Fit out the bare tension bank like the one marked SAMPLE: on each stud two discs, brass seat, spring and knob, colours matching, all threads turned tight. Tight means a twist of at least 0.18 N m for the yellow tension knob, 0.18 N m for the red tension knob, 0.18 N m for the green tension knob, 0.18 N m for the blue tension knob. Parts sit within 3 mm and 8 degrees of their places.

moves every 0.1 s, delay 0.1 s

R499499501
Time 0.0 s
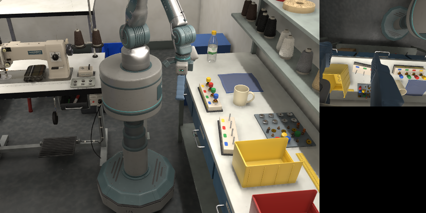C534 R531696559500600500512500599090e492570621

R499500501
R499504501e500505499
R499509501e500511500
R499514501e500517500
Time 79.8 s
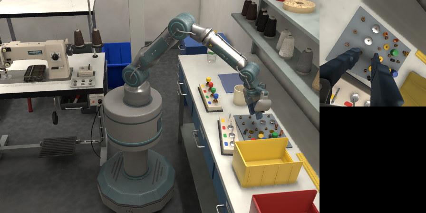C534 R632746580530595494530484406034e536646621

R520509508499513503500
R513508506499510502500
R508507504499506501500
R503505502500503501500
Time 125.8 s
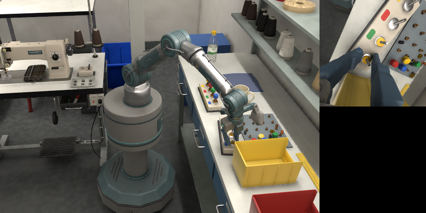C534 R593748541516596521592478531027e523653594

R501473502500501500500
R506473504500504500500
R512479507501508501500
R523487510502513501500
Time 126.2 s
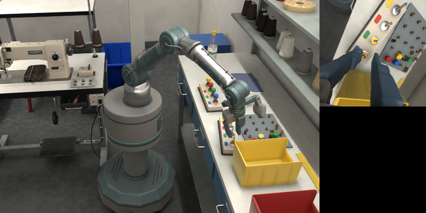C534 R596738542517596521594478525027e523651596

R533493513503519502500
R544498517504524501500
R552503521505528501500
R556507523505530500500
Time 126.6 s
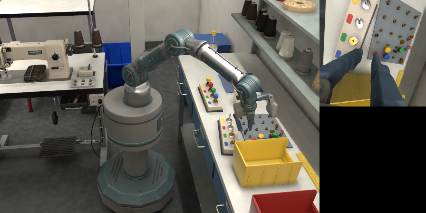C534 R614737549521596520598480492027e531655598

R558510523505531499500
R558511523505532498500
R558512522505531497491
R555513521505529496500
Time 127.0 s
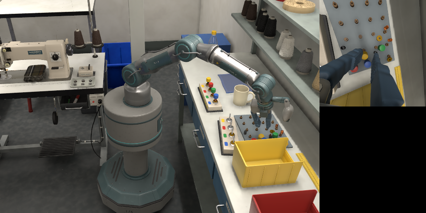C534 R638742558530594516584482448026e542664601

R551513519504527496500
R542512516503523496500
R532511512502517497500
R520509507501511497500
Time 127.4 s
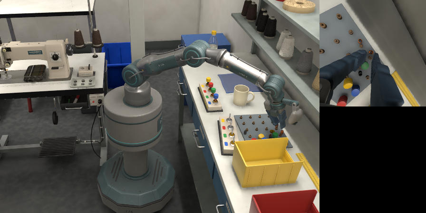C534 R656748565538592510562483423018e550672605

R511508505501507498500
R505504503
R501503502
hold
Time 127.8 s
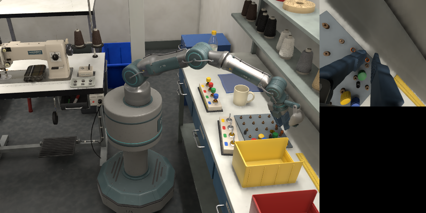C534 R660751566540591509556483419018e552674606

R499500501
hold
hold
hold
hold
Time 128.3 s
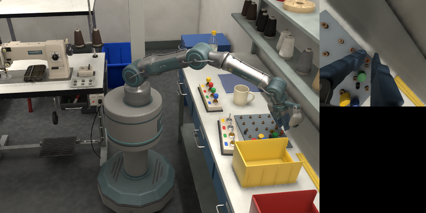C534 R660752566540591509557483419018e552674606

R499498501500501500500
hold
hold
R500501500
R501503500
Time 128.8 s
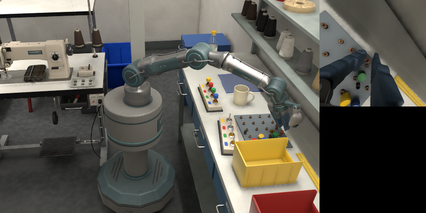C534 R660752566540591508556483419018e552675606

R501505500
R500504501
R499505502
R499506502
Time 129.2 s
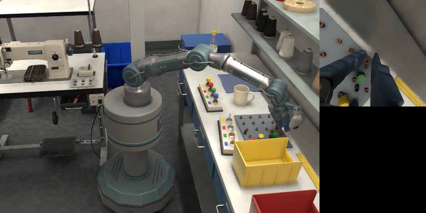C534 R661754566540591508556483419018e553676606

R499506501
R499505501499500500497
R498503502
R498500503
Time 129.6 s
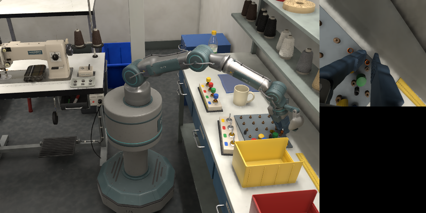C534 R661757566540591508556483419017e553677606

R498498503
R498498502
hold
R499498501500500500497
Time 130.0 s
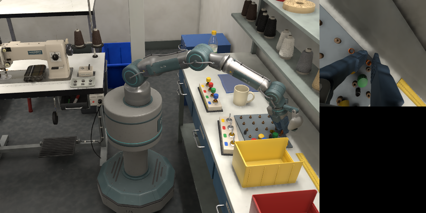C534 R660757566540591508556482419015e553676606

hold
R499499501
R499499501500500500497
hold
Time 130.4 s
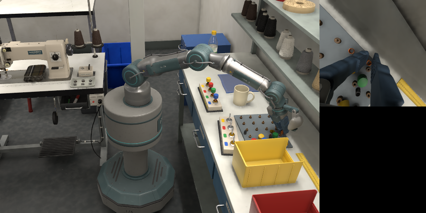C534 R660757566540591508556482419012e553676606

hold
hold
R499494501
R498490501
